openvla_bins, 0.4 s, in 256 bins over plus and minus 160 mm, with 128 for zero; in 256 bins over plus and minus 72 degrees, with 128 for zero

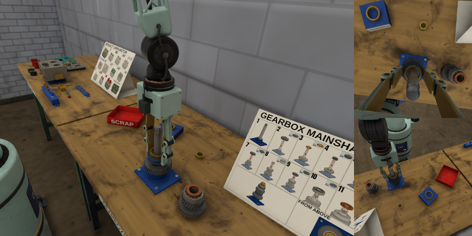R -65 115 729, -5 87 50, 65 41 -64, 73. Camera 578, 5 -87 -50

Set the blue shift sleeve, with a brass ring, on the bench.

131 93 108 128 128 128 92
